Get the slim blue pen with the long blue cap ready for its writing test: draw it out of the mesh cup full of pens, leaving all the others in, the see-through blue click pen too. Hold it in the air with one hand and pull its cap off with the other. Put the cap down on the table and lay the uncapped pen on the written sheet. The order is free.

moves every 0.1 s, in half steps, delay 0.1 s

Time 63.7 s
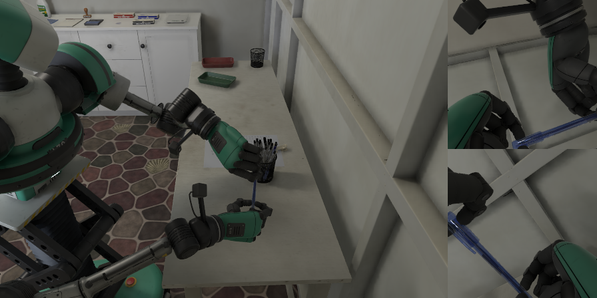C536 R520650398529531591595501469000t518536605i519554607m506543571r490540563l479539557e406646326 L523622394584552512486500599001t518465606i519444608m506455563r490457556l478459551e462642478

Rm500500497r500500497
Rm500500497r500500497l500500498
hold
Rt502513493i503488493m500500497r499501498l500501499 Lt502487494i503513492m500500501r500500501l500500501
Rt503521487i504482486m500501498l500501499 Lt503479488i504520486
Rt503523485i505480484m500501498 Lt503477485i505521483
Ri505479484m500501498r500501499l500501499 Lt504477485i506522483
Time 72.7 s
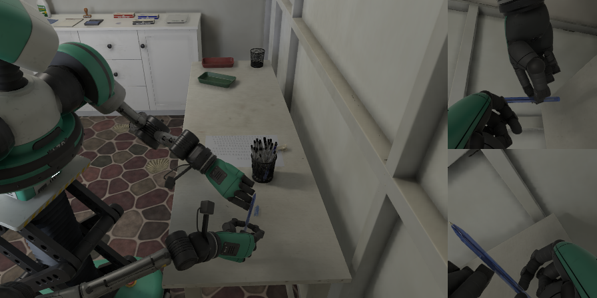C536 R516669397523539589592520467000t519536606i520554608m506545563r490543556l478542551e405648327 L517660408567572520459513590013t517473606i518434607m506457574r490460566l478461559e440660490

L481472467520526475500
L481474467520526475500
L483476469519524477500
Rt503508497i501490493 L489478468517520480500
L497492469512512486500
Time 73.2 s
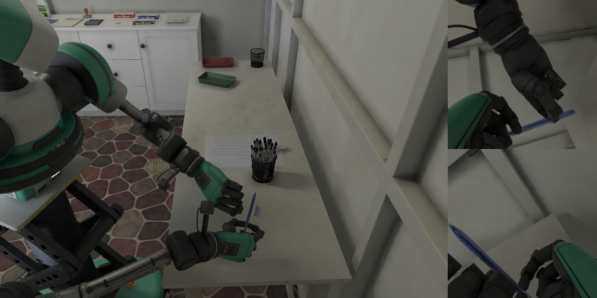C536 R516669397523539589592520467000t519536606i520554608m506545563r490543556l478542551e405648327 L513653399584552515481503598013t517473606i518434607m506457574r490460566l478461559e444657491

L505502472505506493500
Rt501509496i502492495 L505506482501504498500
L503502492
hold
Ri500491494
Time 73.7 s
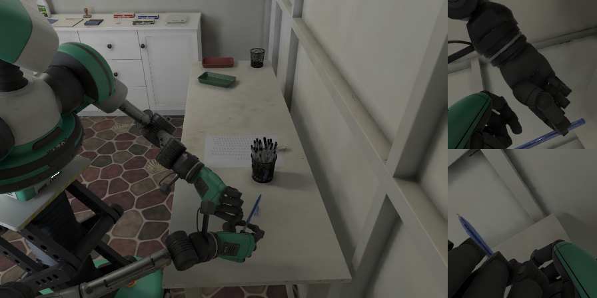C536 R516670397523539589592520467000t520536607i521553608m506545563r490543556l478542551e405648327 L514653395587548512486500599013t517473606i518434607m506457574r490460566l478461559e446657488

hold
L506500499503500500500t500499500
Ri498490493 L516502494504500501500t500497499i500503499m500500499r500500499l501500499
L527504492506500502500t500498500i500502500m500500501r500500501l501500500
L536506491506502502500t500498500m500499500r499500500
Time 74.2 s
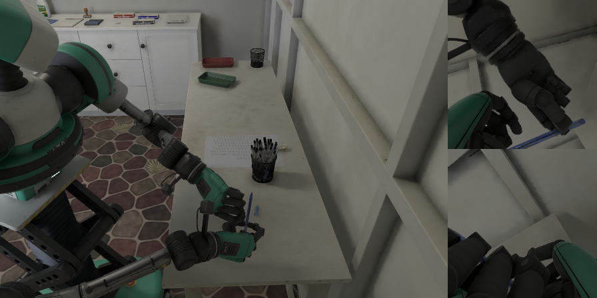C536 R516669397523539589592520467000t519536607i522553608m506545563r490543556l478542551e405648327 L515653394587548513486498599012t517472606i518434607m506457574r490460566l479461559e447656487

Ri501492494 L533504494506502499500t501495499i501504499m500500498r500500498l500500499
L526504498t500501500i500501500m500499500r500501500l500500501
L513502502t500497499i500503499m500500499r500500499l500500499
L506500502t500501501i500499501m500500502r500500501l500500501
Li500499501
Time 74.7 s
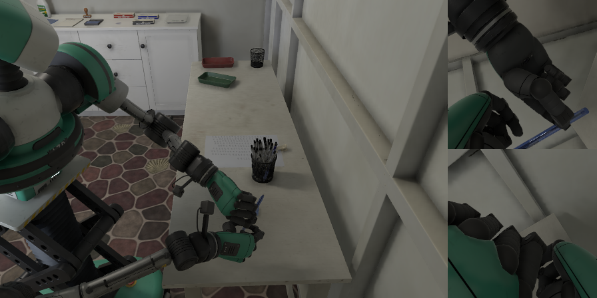C536 R516670397523539589592520467000t520536607i520553607m506545563r490543556l478542551e405648327 L522654393587547514487494599008t517469606i518438607m506456573r490460565l479461559e450654485

Lr500500501
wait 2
L503502502
L508502503
hold
Rt500510495i501492495
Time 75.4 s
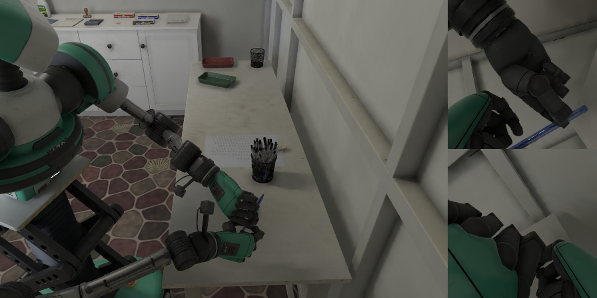C536 R516670397523539589592520467000t520536607i520553607m506545563r490543556l478542551e405648327 L523655393587547514487495599008t518469606i518437608m506457574r490460566l479461560e450654485

hold
hold
hold
Lt500497500i500503500
Lt500495500i500505500
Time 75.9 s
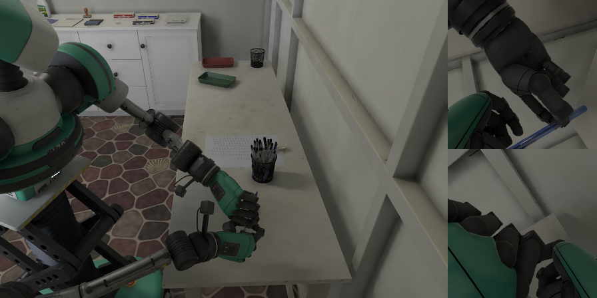C536 R516670397523539589592520467000t520536607i522553607m506545563r490543556l478542551e405648327 L523655393587547514487495599008t518469606i518437608m506457574r490460566l479461560e450654485

hold
Lt500501500i501505500
Li501505500
Li500505500
Li500505500
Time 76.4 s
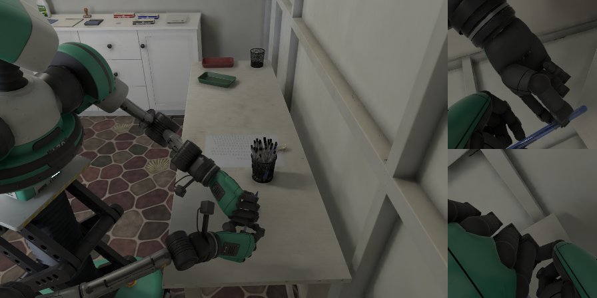C536 R516670397523539589592520467000t520536607i522553607m506545563r490543556l478542551e405648327 L523655393587547514487495599003t517469607i519444608m506456575r490460566l479461560e450654485

Lt500498499i500501499
Lt501495498i501503498m500500498r500500499l500500499
Lt501492497i501505497m500500497r500500497l501500497
Lt501491496i501506497m500500497
Lm500500497r500500497l501499497
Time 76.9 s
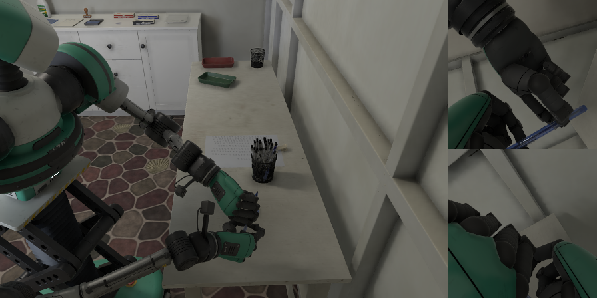C536 R516670397523539589592520467000t520536607i522553607m506545563r490543556l478542551e405648327 L523655393587547514487494599000t518466606i519449606m507456572r490460564l479461558e450654485

Lt501491496i501505497m500500497r500500497
Lm500500497l500500498
Lm500500497r500500497l500500498
Lm500500497l500500498
Lm500500497r500499497l500499498
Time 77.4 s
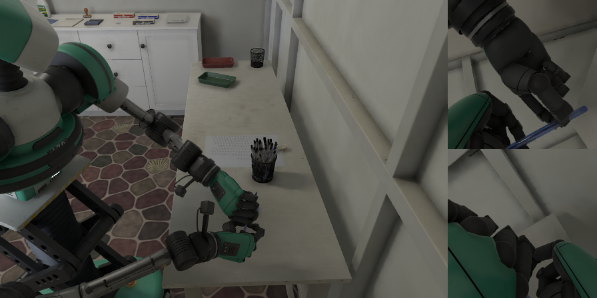C536 R516670397523539589592520467000t520536607i522553607m506545563r490543556l478542551e405648327 L523655393587547514487494599000t518465606i519449606m507455567r490460560l479460554e450654485

Lt500495498i500503499m500500497l500499498
Rt502510494i499491495 Lt500498499i500502499m500500499r500500499l500500499
Lt500501500i500501500m500500502r500501501l500501501
Li500500499m500500502
Rt501510495i496491494 Lt500502500i500499499
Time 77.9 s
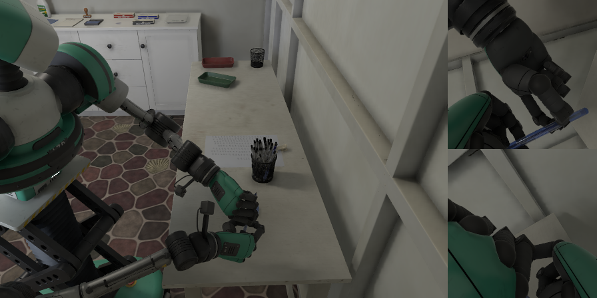C536 R516670397523539589592520467000t521536606i526553608m506545563r490543556l478542551e405648327 L523654393587547514487495599000t518465606i519448607m507455566r490460558l478460553e450654485

Lt500502500i500498499r500500501
Lt501503500i500497500
Ri501493496 Lt500505501i499491500m500501503r500500502l500500502
Lt500505501i499491501m500502504l501501503
Lt500501500i499494501m499501505r500499504
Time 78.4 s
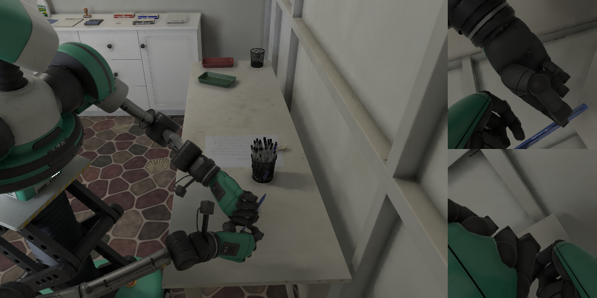C536 R516669397523539589592520467000t520536606i519554608m506545563r490543556l478542551e405648327 L523655393587547514487495599007t518470606i519441606m507456568r490460560l478460555e450654485

Lt500497500i500499501m499500505r500499504l501501503
L497500500t500496500l500500502
L490498500i500501500r499500502l500500502
L489498502r499500502
L493498500l500500501
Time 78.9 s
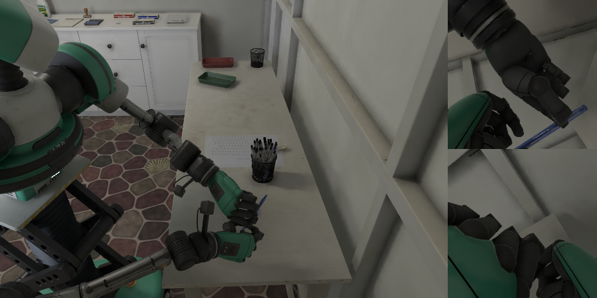C536 R516670397523539589592520467000t521536606i519554608m506545563r490543556l478542551e405648327 L522654393587547514487495599006t518468607i518438608m506456574r490460565l479461559e450654485

Lr500500501
hold
hold
L506500502t500502500i500498500
Rt500509495 L510502502
L515502503
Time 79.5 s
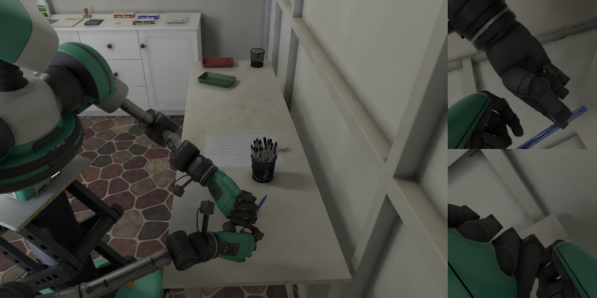C536 R516669397523539589592520467000t521536606i519554608m506545563r490543556l478542551e405648327 L522654394587547514487495599007t518469607i518437608m506456574r490460566l478461559e449654485

L515502503
L510500502
hold
Rt500509495i502492495
hold
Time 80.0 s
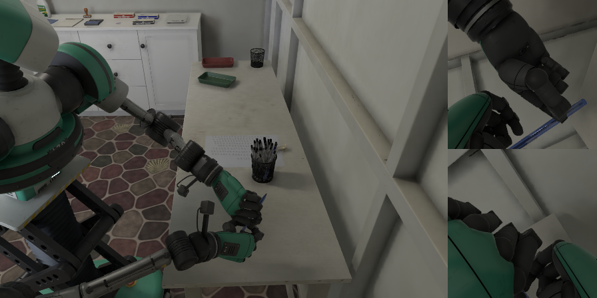C536 R516670397523539589592520467000t520536606i519554608m506545563r490543556l478542551e405648327 L525655394587547514487495599008t518469607i518436608m506456574r490460566l478461559e450654485

hold
Lt500495500i500505500
hold
Li500505500
Lt500502499i500505500
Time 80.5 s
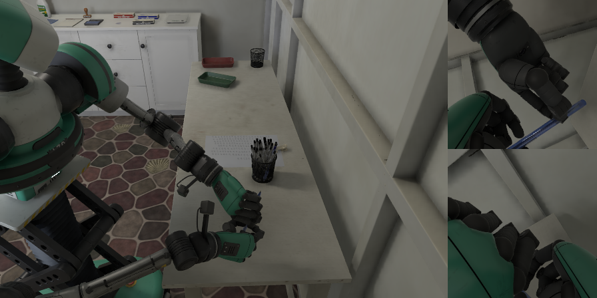C536 R516670397523539589592520467000t519537606i520554608m506545563r490543556l478542551e405648327 L525655394587547514487495599004t518467607i518439608m506456574r490460566l478461559e450654485

Li501505500
Li501505500
Lt500501500i501505500
Lt500498500i500501499
Lt500494498i500504497m500500499r500500498l500499499
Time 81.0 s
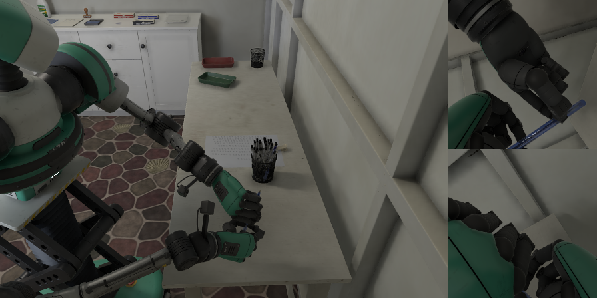C536 R516670397523539589592520467000t519537606i520554608m506545563r490543556l478542551e405648327 L525655394587547514487495599002t517469606i519447608m506456574r490460566l478461559e450654485

Lt501491496i501506495m500500497r500500497l501500497
Lt501490496i501507496r500500497l501499497
Lm500500497r500500497
Lt501490496i501505499m500500497r500500497l501499498
Li501505498m500500497l500500498
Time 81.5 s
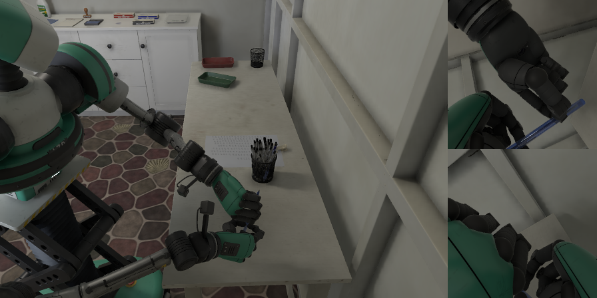C536 R516669397523539589592520467000t519537606i520554608m506545563r490543556l478542551e405648327 L525655394587547514487494599000t518465606i520451605m506456571r490460562l479460556e450654485

Lt501490495i501506497m500500497r500500497l500500498
Lt501489495i501507496m500500497l500500498
Lm500500497r500499497l500499498
Lm500500498
L496498499t501494497i501502497m500501501r500500501l500500501
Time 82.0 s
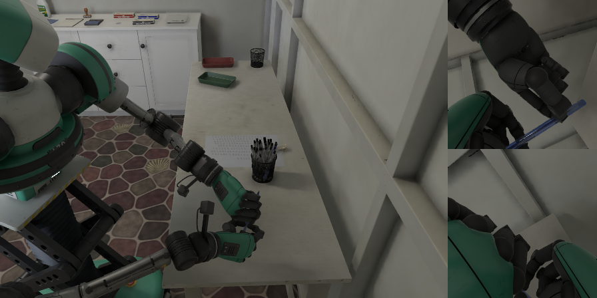C536 R516670397523539589592520467000t519537606i520554608m506545563r490543556l478542551e405648327 L525655394587547514487494599000t517462606i520452607m506454565r490459558l478459553e450654485

L494496498t500501499i499493500m500502506l501501504
L494498498t500505500i498487501m500501505r500500505l500501503
Lt500506500i498487501m500501508r500500504l501502503
Lt500504500m500501507l501501503
Li499498500m500501506r500500502
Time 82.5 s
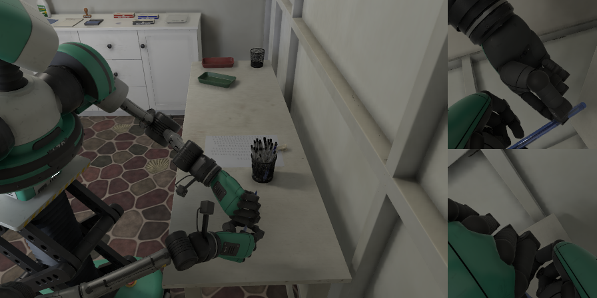C536 R516669397523539589592520467000t519537606i520554608m506545563r490543556l478542551e405648327 L524655394587547514487495599004t517467606i518440607m506456570r490460562l479461556e450654485

Lm500500502r500500503l500500502
L498498503497500500500t501499500i500501500m500500499
L493496507493498500500t500499500
L487494508487496498500
L485494504482496497500
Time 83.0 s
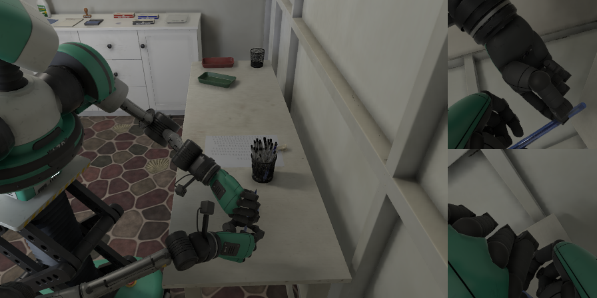C536 R516670397523539589592520467000t519537606i520554608m506545563r490543556l478542551e405648327 L523654394587548513487497599006t518469607i518438608m506457574r490460565l479461559e449654486

L487494501482498497500
hold
hold
hold
Lt500495499i500505500
hold
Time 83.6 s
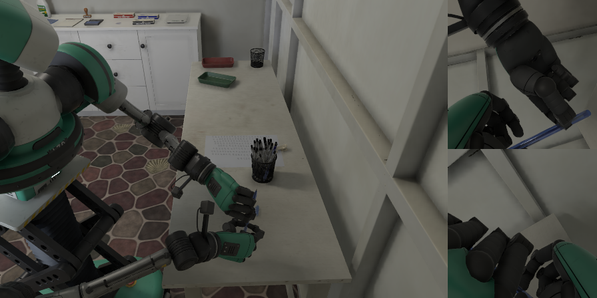C536 R516670397523539589592520467000t519537606i520554608m506545563r490543556l478542551e405648327 L521654395587548510485507599005t517468607i518438608m506457574r490460566l479461559e446657488

Lt500496500i500505500
Li500505500
L500500500t500504500i500505500
Lt500501499i500502499
Lt501497497i501503497m500499498r500500498l500499498
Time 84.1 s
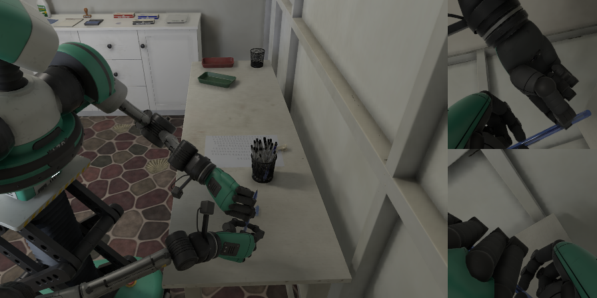C536 R516670397523539589592520467000t519537606i520554608m506545563r490543556l478542551e405648327 L521654395587548510485507599000t517466607i519445609m506457574r490460566l479461559e446657488

Lt501492496i501504496m500500497r500500497l501500497
Li501505497m500500497l501499497
Lt501493497i501506497m500500497r500500497l501499497
Lm500500497r500500497
Lm500500497l500500498
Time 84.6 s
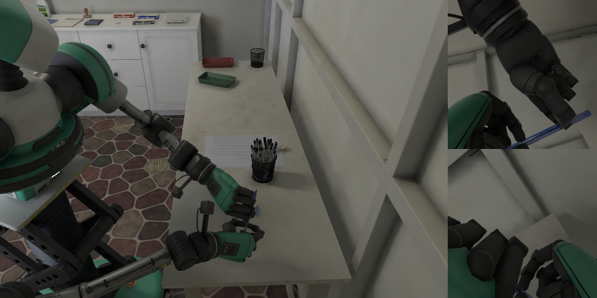C536 R516670397523539589592520467000t519537606i520554608m506545563r490543556l478542551e405648327 L521654395587548510485507599000t518464605i519446607m506456570r490460562l479460555e446657488

Lt501493497i501506497m500500497r500500497l500500498
Rt501507497i500493496 Li501507497m500500497l500500498
Rt500502499i500497499
Rt500499500i500501500 Lt501492496m500500497r499499498l500499498
Rt500499500
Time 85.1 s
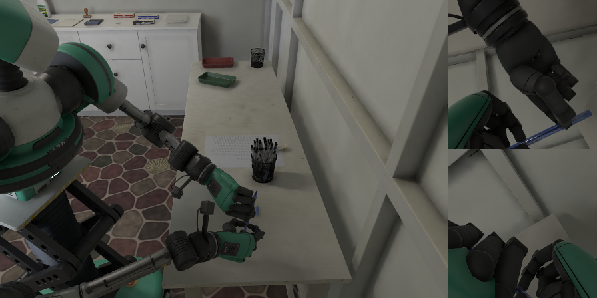C536 R516670397523539589592520467000t518536606i520554609m506545563r490543556l478542551e405648327 L521654395587548510485507599000t518464605i519446608m506456565r490460558l479460552e446657488

Rt500498499i500502499
Rt500498500i500502499 Li502508496m500499499r500499499l500499499
Rt500494500i500507500m500500502r500499501l500499501
Rt499490502i498512500m500499506r500499502l500500503
Rt498486501i497516500m500498507r500498506l500499504 Lr500498499
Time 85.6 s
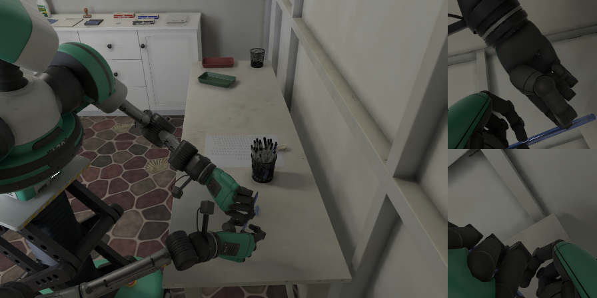C536 R516669397523539589592520467004t518532606i520558608m506545563r490543556l478541551e405648327 L521654395587548510485507599000t518464606i521446608m506456563r490458556l478458551e446657488

Rt497484505i496517501m500499507r500499504l501497504
Rt498489503m500500505r500497504l501498504
Rt499495500m500501504r500498503l501499504
R500498497t500500498r500499503
R495494487m500500501
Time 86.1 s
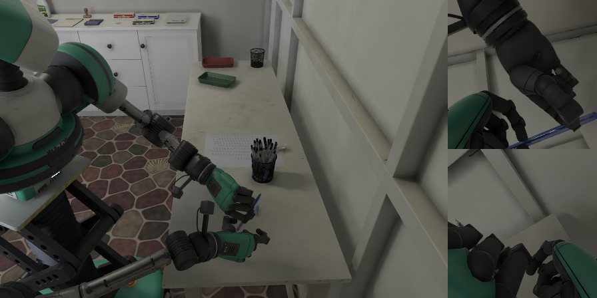C536 R516670397523539589592520467033t515514610i516579609m506543573r490539563l479539558e405648327 L521654395587548510485507599000t518464606i521447608m506455563r490457555l478458550e446657488

R490488473r500501501 L500498503
R483482454r500501501 L504494515
R478474438 L507492532499498502500
R477470428r500501501e467474450 L503496558495494507500
R478470431e469472454 L492502580491488513500
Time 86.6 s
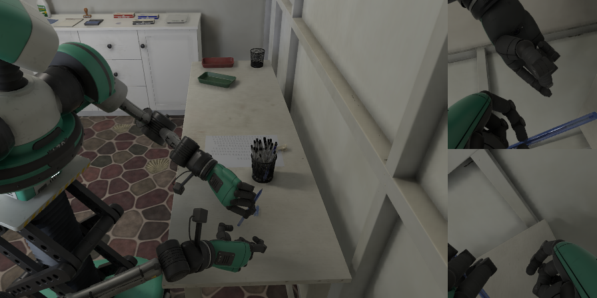C536 R513666387523539589592520467032t516515608i516580609m506544574r490540565l479539559e400646321 L522653399587548510484508598000t518464606i521447608m506455563r490457555l478458550e446656490

R480476445 L481512597485482521500
R486482461 L474518604483480527500
R492492480500500500500 L470524606482478529500t502491496i499508495
L468524605482476529500
L467526602482476529500
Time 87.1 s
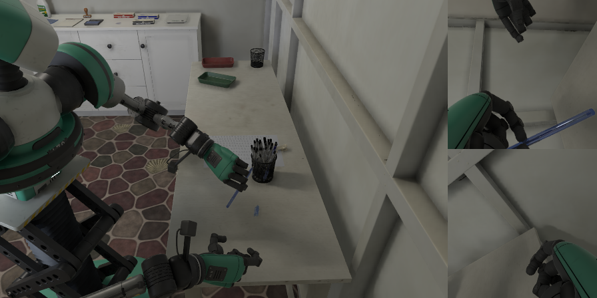C536 R509661376523540589592520467032t516515608i516580609m506544574r491540566l479539559e395642313 L517657421575564514469515594000t518464606i520447608m506455563r490457555l478458550e436653508

L467526602482476529500
L467526602482476529500i502507496e434468566
L467526602482476529500e429468560
L470528601481476531500e425470550
L475528605481476531500i500508495e424474539
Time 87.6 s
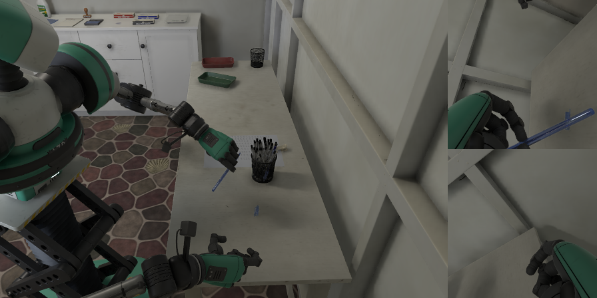C536 R509661376523539589592520467032t516515608i516580609m506544574r491540566l479539559e395642313 L508664447554583515447519583000t518463606i520446608m507455563r490457555l478458550e420646526

L480528605482476529500
L483530608482476529500
L491532611482476529500
L497532615481476531500
L506532617482476529500
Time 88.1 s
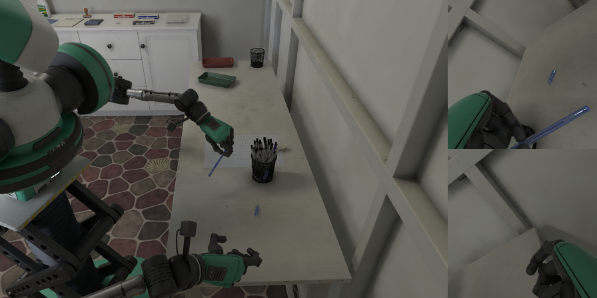C536 R509661376523539589592520467032t516515608i516580609m506544574r491540566l479539559e395642313 L502673476527596507426516566000t518463606i519446608m507455563r490457555l478458550e402641532

L516532616483478527500
L531532612484480526500
L545532610486482524500
L552536607487482522500
L552542600489484519500
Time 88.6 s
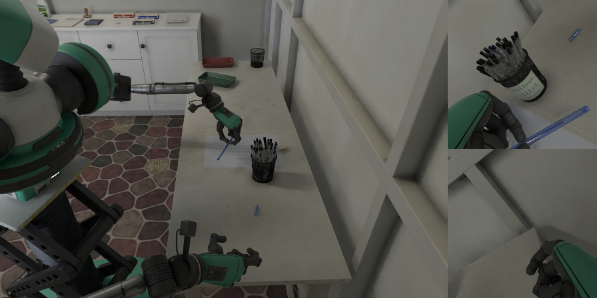C536 R509661376523540589592520467032t516515608i516580609m506544574r491540566l479539559e395642313 L508681504503600494413506550000t518463606i519446608m507455563r490457555l478458550e403639533

L541552580490486515500
L530558558493490510500
L514556532498494506500
L506544512
L500536500
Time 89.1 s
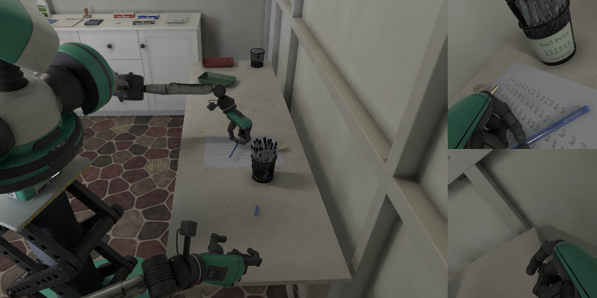C536 R509661376523540589592520467032t516515608i516580609m506544574r491540566l479539559e395642313 L516694519493599487409499542000t518463606i519446608m507455563r490457555l478458550e415638533

L498526499
L500516500
L500506500
hold
hold
hold
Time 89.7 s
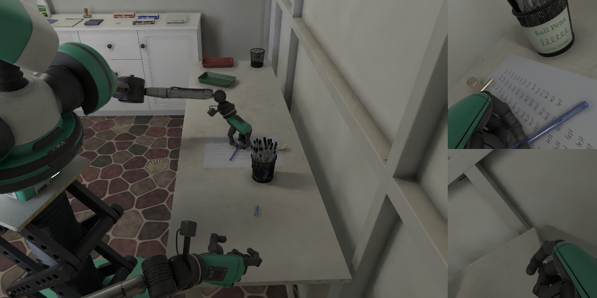C536 R509661376523540589592520467032t516515608i516580609m506544574r491540566l479539559e395642313 L516699519494599488409499542000t518463606i519446608m507455563r490457555l478458550e415640531

hold
hold
R497498500
hold
hold
R500500500
hold
L500502500
L500506500
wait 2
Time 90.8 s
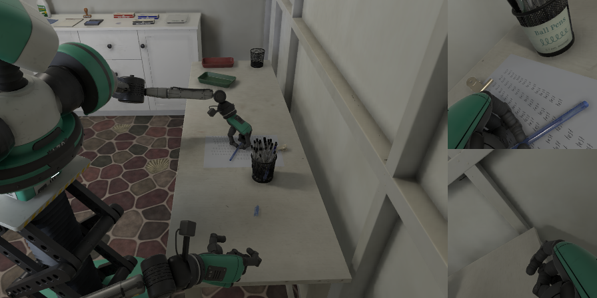C536 R509661376523539589592520467032t516515608i516580609m506544574r491540566l479539559e394642313 L516699519494599488409500542000t518463606i519446608m507455563r490457555l478458550e416640531

hold
Lt500492497i501507496m500500501r500501501l500500501
L497500500t499497498i500501498m500500502r500502504
L498494499t499503501i499494500m500501506r500502507l501502504
L500486500t500505501i499492500m500501510r500502508l501502505
L502472501t500505501i499493500
L500464500r500501503
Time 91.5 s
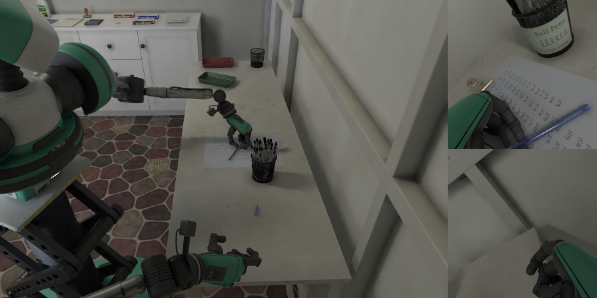C536 R509661376523540589592520467032t516515608i516580609m506544574r491540566l479539559e394642313 L516699519494599488409499542000t517465606i518443608m507456567r490459561l478460553e415640531

L500472500t500501500i500499500r500500502l500500502
hold
L500498500l500500502
Ll500500502
hold
L500490500t499506501i499495500
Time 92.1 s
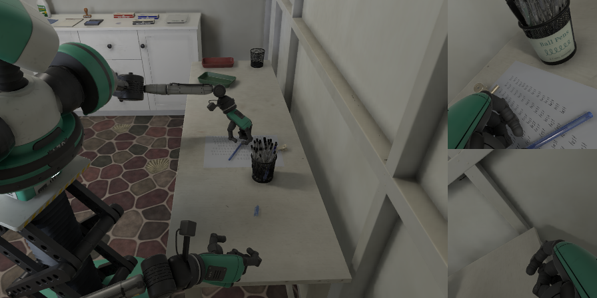C536 R509661376523540589592520467032t516515608i516580609m506544574r491540566l479539559e394642313 L516693519494599488409499542007t518468607i518437608m507457574r490460566l478460558e415638533

L500474500t499511500i499489500l501501501
L492454497t498515501i498485501e489482512
L478436489t499512501
L459428481i499494501m500500501
L444432475
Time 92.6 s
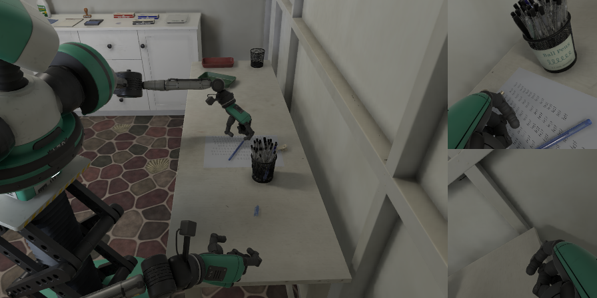C536 R509661376523540589592520467032t516515608i516580609m506544574r491540566l479539559e394642313 L514685518494599488409500542029t516483608i516423609m507457574r490460566l479461560e412636534

L441446476
L452462481
L472478488
L487490494
hold
